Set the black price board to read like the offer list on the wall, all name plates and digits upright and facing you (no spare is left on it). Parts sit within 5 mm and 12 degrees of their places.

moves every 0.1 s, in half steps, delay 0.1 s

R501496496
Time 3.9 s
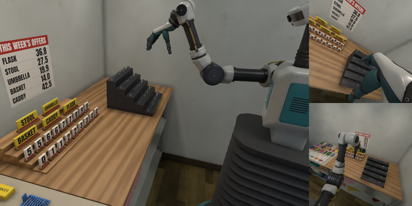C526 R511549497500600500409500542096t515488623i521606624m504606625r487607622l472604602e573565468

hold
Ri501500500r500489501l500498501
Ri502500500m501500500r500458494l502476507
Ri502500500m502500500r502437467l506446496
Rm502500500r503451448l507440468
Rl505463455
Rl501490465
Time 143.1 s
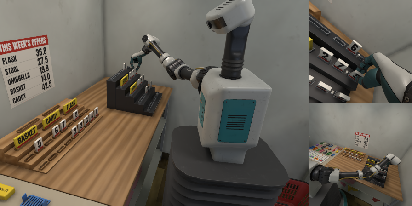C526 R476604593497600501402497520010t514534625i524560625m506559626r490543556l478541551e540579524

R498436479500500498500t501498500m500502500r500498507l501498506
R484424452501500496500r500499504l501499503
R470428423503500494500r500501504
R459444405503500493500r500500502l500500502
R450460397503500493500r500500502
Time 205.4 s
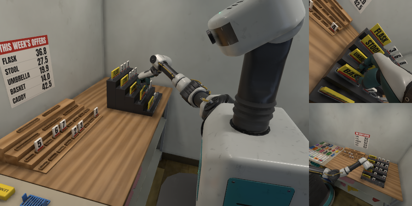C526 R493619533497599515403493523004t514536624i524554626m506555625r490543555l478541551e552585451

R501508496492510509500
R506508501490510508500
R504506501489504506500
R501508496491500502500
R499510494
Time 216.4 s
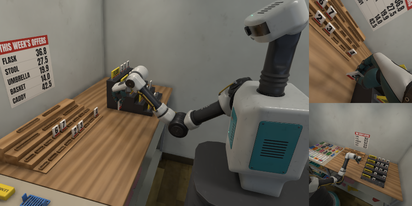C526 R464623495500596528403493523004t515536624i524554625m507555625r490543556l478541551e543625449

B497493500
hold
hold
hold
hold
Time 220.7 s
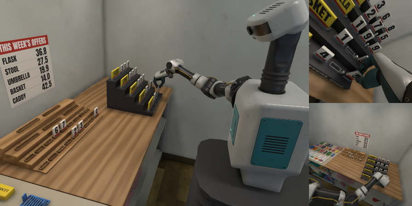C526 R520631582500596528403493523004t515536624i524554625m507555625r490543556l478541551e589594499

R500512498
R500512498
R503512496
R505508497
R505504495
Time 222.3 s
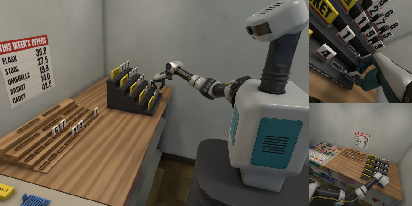C526 R520633582500596527403494524019t515530624i524563626m507563626r490543558l478541553e587595498

R493424448489498492500r500497504l501499504
R486422424484498489500r500499505l501499504
R471428405482498488500
R459436401484498489500r500500502
R446446398485498493500r500500501
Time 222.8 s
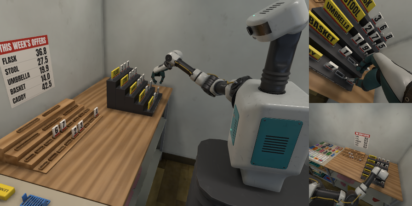C526 R517617569507598518403503523020t515529624i524564626m507564626r490540565l479539559e589592500

R435452402489498496500
R426460405490500500500
R422466406491500502500
R420472408493500503500
R417476409495498503500
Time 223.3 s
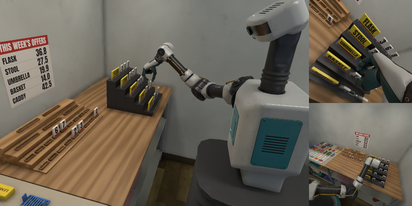C526 R501607546510599509403507522020t515529624i524564626m507564626r490540566l479539559e573597495

R415482409497498506500
R415486409497500506500
R415492409497500506500
R415498411497500506500
R415506409497500506500
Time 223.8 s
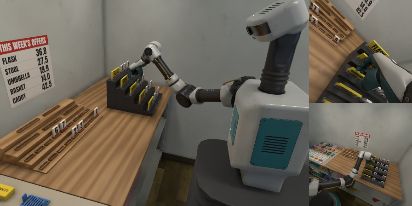C526 R480603524506600506402504521020t515529624i524564626m507564626r490540566l479539559e552603482

R418510407497500506500
R422518408497500506500
R422522406497500506500
R426530407497502506500
R426532405497502506500
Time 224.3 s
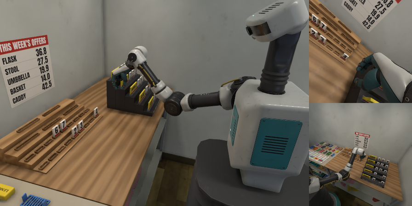C526 R459607502502600503402501521020t515529624i524564626m507564626r490540566l479539559e536606464

R428534407
R428534405497500504500
R430534406497500504500
R430536404497500506500
R430534404499502506500
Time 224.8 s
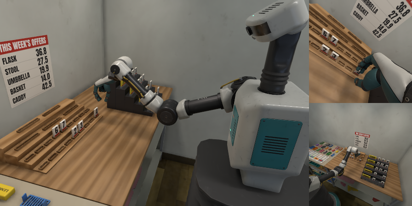C526 R441617479499600500402499522020t515529624i524564626m507564626r490540566l479539559e527608444

R430534404499502506500
R430534404499502506500
R432536408499500506500
R440540416499500506500
R452544432
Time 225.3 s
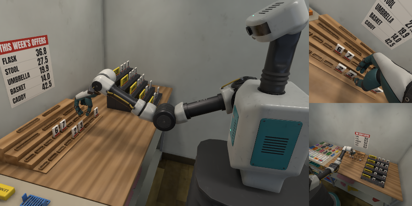C526 R424626456495600499403495523020t515529624i524564626m507564626r490540566l479539559e521604428

R473538458499502504500
R490530480
R499516494
hold
hold
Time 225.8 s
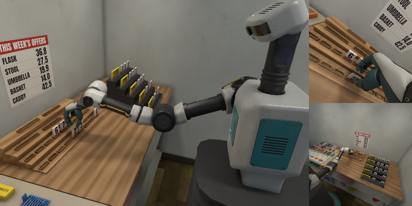C526 R417635447492600498403493524020t515529624i524564626m507564626r490540566l479539559e520602423

hold
hold
hold
R502498498
R502498500
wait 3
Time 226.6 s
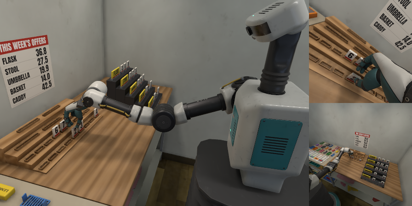C526 R416635447492600498403493524020t515529624i524564626m507564626r490540566l479539559e520602423

R502506498
R502516500t500505500i500494500m500494500
R504524501
R502518500t500505500i500494500m500494500
R502512498t500505500i500494500m500494500
Rt500505500i500494500m500494500
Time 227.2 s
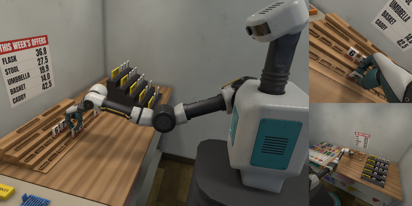C526 R417639448492600498403493524009t515534624i524558626m507558626r490540566l479539559e520603423

R503500496t500501500i500493499
Rt500505498i499497498m499498498
Rt501510496i498497498m499497497r500500498l500501498
R500498498t502515495i498497498m499496497r500500497l501500497
R500486498t502512496i499495498r500500497l501500497
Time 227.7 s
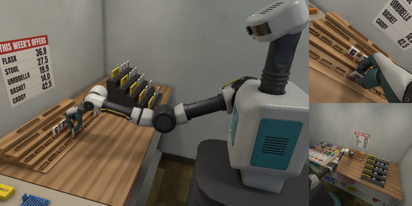C526 R417640448492600498403493524005t515535624i524555625m506555625r490540565l479539559e521603423

R502470498i499494498r500500497l501500498
R504442501r500500497l500500498
R507420505r500500497l500500498
R516406521498498502500
R533408541496496501500t501511497r500501497l500501498
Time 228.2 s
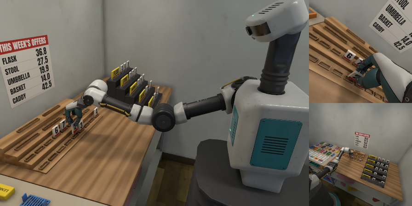C526 R417632448492600498403493524004t515537624i524555626m506555625r490540560l479539555e520601424

R553424563494496499500
R572442574
R583458581496498497500r500501498l500501498
R587464579499498496500
R587468577
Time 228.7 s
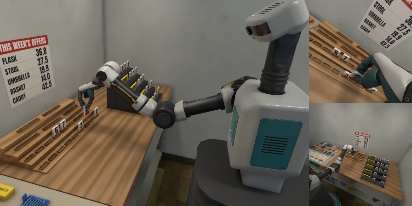C526 R430615463492600495403494522004t515537624i524555626m506555625r490541557l478541552e522605434

R587470577499500496500t501511496r499502499l500501500
R589472580499500494500
R589472582501500494500
R588474584
R586476585501500496500
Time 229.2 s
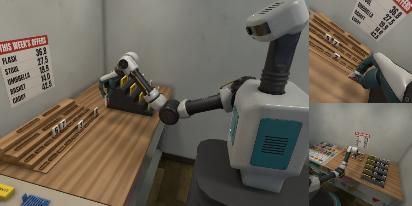C526 R451609483496600494402497522004t515537624i524555626m506555625r490543556l478542551e531610452

R584478587501500496500
R581480588501502496500
R579484590503502496500
R577486592503500496500
R574490593
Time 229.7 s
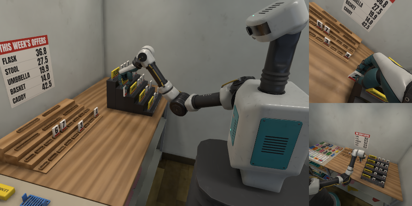C526 R471605505499600496403500522004t515537624i524555626m506555625r490543556l478542551e547609474

R573492597502500498500
R571494599
R569496598502502500500
R569500600
R569504600502502502500
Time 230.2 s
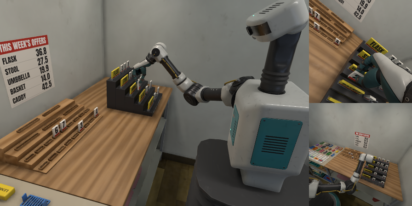C526 R488604529500600497403501522004t515537624i524555626m506555625r490543556l478542551e566601491

R571508599
R571512597503500505500
R572518593503500507500
R573530589503500507500
R567554576501500506500
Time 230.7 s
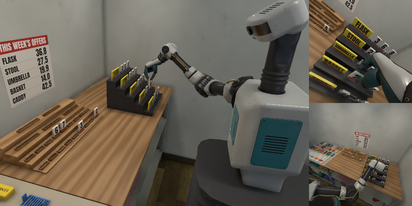C526 R503606552498600498403498523004t515537624i524555626m506555625r490543556l478542551e581591499

R556574561501500506500
R540586538501502506500
R523580519
R511562504
R505538497
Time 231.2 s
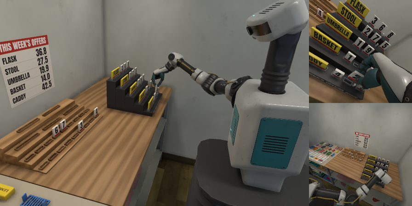C526 R516625568492600498403493523004t515537624i524555626m506555625r490543556l478542551e589591500

R503518494
hold
R501496496
hold
hold
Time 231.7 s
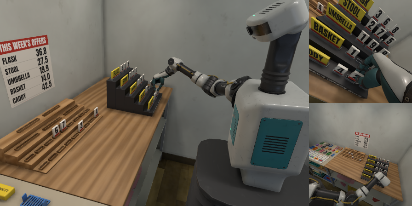C526 R516631568492600498403493523004t515537624i524555626m506555625r490543556l478542551e589592500

hold
hold
hold
R503494493
hold
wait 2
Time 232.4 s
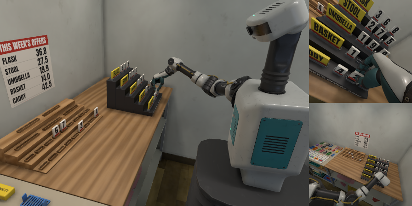C526 R516630568492600498403493523004t515537624i524555626m506555625r490543556l478542551e590592500

hold
R503500496498500500500
R503504496496500501500
R503510496
R503512494
R503512494
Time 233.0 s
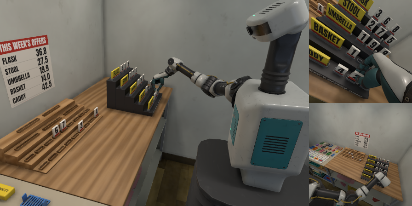C526 R516632568492600496403493524004t515537624i524555626m506555625r490543556l478542551e588593499

R503508494i498493497
hold
hold
hold
R503500496t501508498i499495499m500497499
Rt500503499i500498499m500499499
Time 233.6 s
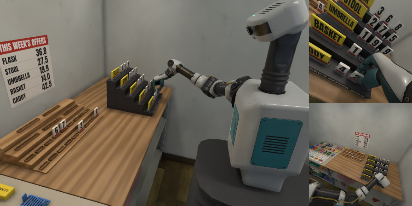C526 R516634568492600496403493524004t514536624i523555625m506555625r490543556l478542551e588594499

R503500494t500499500i500501500m500501500
R503496494t500497500i500503500m500503500
R503486496t500495500i500505500m500505500
R501468496t501494500i500508500m500508500r500498504l501498503
R498442491t501497500i500506500m500506500r500499504l500499503
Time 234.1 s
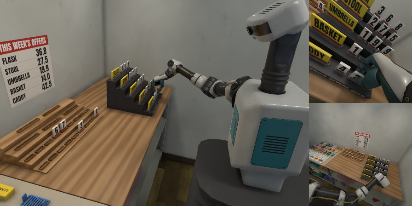C526 R516635568492600496403493524009t514534624i523557626m506557625r490543556l478542551e588594499

R489420482502500498500m500503500r500498507l500498505
R469410460505500497500r500500504l500499503
R448412439507500497500r500500503l500500503
R433426420509498498500r500500502l501500502
R427440413509498498500r500500502
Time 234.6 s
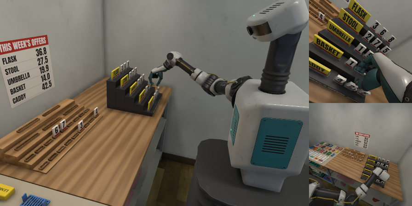C526 R511618562494600499403494523019t515530624i523564625m506564625r490541563l478540557e589591500

R424452406508498499500r500500502l501500501
R425458403510500502500l500500501
R427464399509500504500r500499501
R428472397509500504500r500499501
R426482397511500506500l501499501
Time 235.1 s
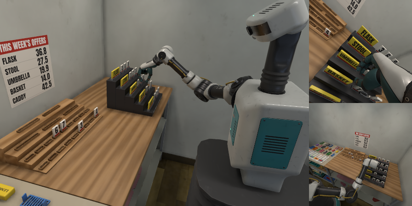C526 R492606540494600507403492522019t515530624i523564625m506564625r490541565l478540559e578599495

R424494396511500506500
R423510400511502504500
R423528410509502504500
R421552422510502502500
R422570437508502499500
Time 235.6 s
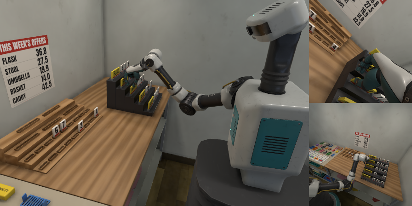C526 R474607517490598516403486522019t515530624i523564625m506564625r490540566l479539560e557613478

R420580450507504495500
R416580462507504495500
R405570464507504493500
R399554465509502494500
R395532462510502492500
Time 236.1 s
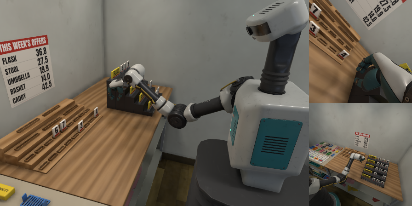C526 R453626505493597521404488524019t515530624i523564625m506564625r490540566l479539560e541618456

R403516466510500492500
R418508470507500493500
R439508478507500497500
R466514488
R487516494502500500500
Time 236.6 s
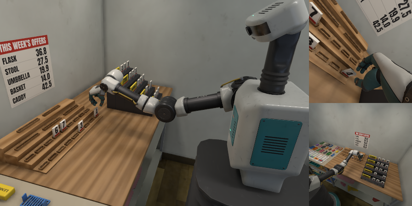C526 R431632498500596527403493524019t515530624i523564625m506564625r490540566l479539560e524602445

hold
R502500498
R502496498
hold
hold
R502508498
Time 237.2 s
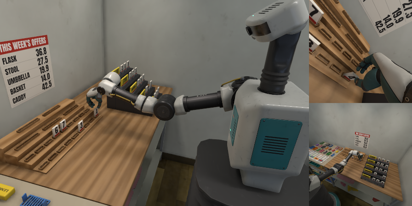C526 R429635497500596528403493523019t515530624i523564625m506564625r490540566l479539560e523601444

R502518498t500504500i500495500m500495500
R504526499
R502522498t500504500i500494500m500495500
R502516498t500504500i500494500m500495500
R503506496t500504500i500494500m500495500
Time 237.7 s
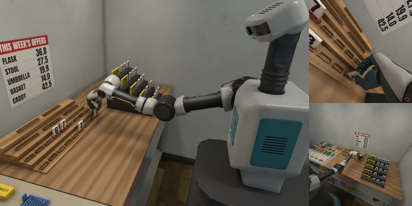C526 R429639497500596528403493524011t515534624i523559626m506559625r490540566l479539560e523602444

R503500496t500504500i500494500m500495500
Rt500502499i500498499m500499499
Rt501506498i499497498m500498498r500500499l500500499
R502496498t501511496i499496497m500496497r500500497l500500497
R502486498t501512496i499494498l501500497
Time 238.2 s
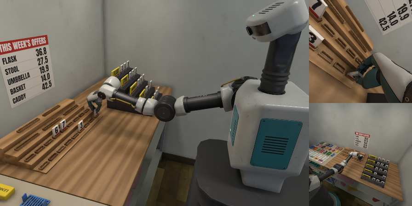C526 R429641497500596528403493524005t515535624i524555626m506556625r490540566l479539560e524602444

R504470499r500500497
R509444506i498494498m499495498r500500497l501501497
R519422516498500500500
R539406532494502497500t502511497r500500497l500500498
R555402543491502492500r500501497l500500498
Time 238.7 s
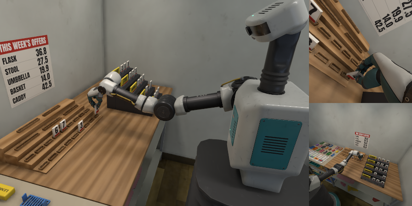C526 R430633499500596528403493524004t515536624i524555626m506556625r490540561l479540555e524601445

R569404545491502492500
R576406541491502492500
R581412533493500495500r500501498l500501498
R586412530495500495500
R591420535497500495500
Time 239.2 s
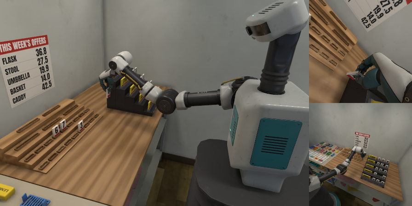C526 R444613508505597522403499525004t515537624i523555626m506555625r490541558l479540553e527598456

R594428544r499501499l500501499
R593444558
R591458570
R587474581502500500500
R583482589
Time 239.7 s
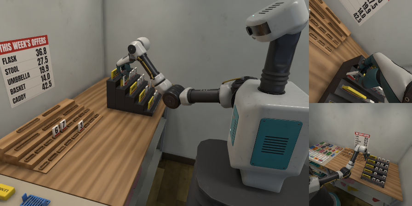C526 R466596519507598520403502525004t515537624i523555626m506555625r490542556l478541551e536598471

R578494592504500501500
R576498596504500501500
R571506597506500503500
R569510598506500503500
R567520598507500505500
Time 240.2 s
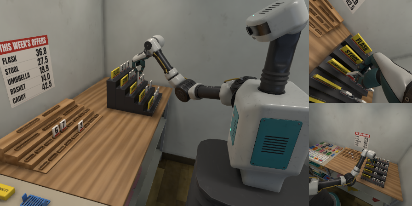C526 R487595545506597523403500525004t515537624i523555626m506555625r490542556l478541551e553595487

R564532595507498505500
R555554586507498507500
R544574569505498507500
R526586544
R514584521
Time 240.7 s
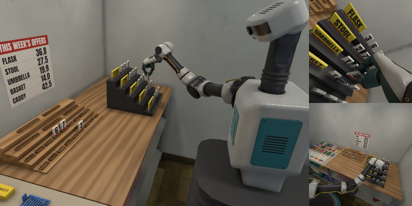C526 R500606567501596527403495524004t515537624i523555626m506555625r490542556l478541551e570594495

R505564505502500502500
R502540498
R503514496
hold
R501496496
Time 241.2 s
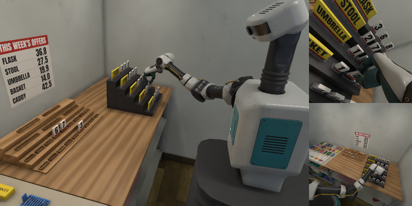C526 R502621571500596528403493524004t515537624i523555626m506555625r490542556l478541551e575598495

hold
hold
R501500496500500498500
R501506496501500494500
R501512496
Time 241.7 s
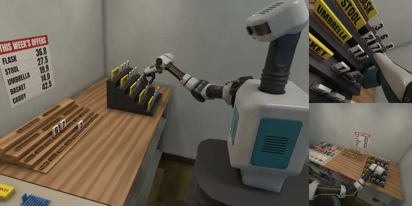C526 R502621571500596528403493524004t515537624i523555626m506555625r490542556l478541551e575598495

R501512496
R503512496
R503508496
R503504496
hold
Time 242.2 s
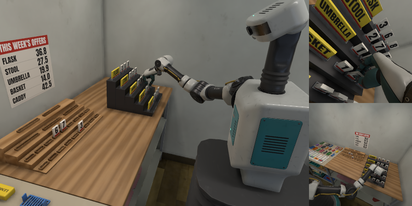C526 R501625571503596528403496523004t515537624i523555626m506555625r490542556l478541551e574600494

hold
hold
R503498496t500505498i500497499m500498499
Rt501500500i500499500m500499500
R503498496t500498500i500502500m500502500
R503494496t500496500i500504500m500504500
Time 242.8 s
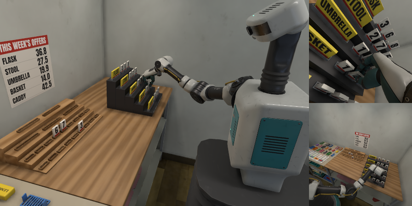C526 R501625571502596528403495524006t515535624i524555626m506556625r490542556l478541551e574600494

R503486496t500494500i501510500m500508500r500499502l500499501
R503470496t500495500i500508500r501497503l501497503
R505446495t500498500i500504500m500504500r500499506l501498505
R511422494m500501500r500500504
R522400492r500499503l500500502
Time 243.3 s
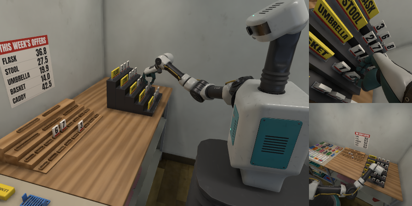C526 R502619570502596528403495524020t515530624i524564626m506564625r490540561l479539555e573598494

R530390489t500495500i500505500m500505500r500500502l500500502
R532394490t500486500i500514500m500514500r500500502
R528406491r500500502l501500502
R524436490r500500502l501500502
R524466492
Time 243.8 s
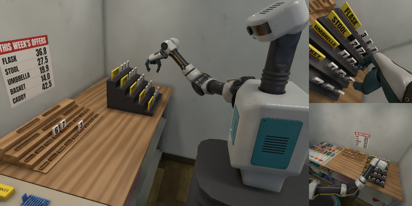C526 R508596569502596529403495523044t515518624i524577626m506577625r490540564l479539558e575590498

R521494494r500501501l500500501
R515508495l500500501
hold
R503502494
hold
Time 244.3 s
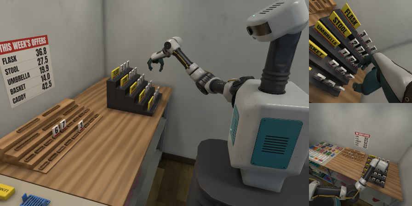C526 R511595568502596528403496524047t515516624i524578626m506578625r490540566l479539559e580589500

R503496496
hold
hold
hold
R502496498
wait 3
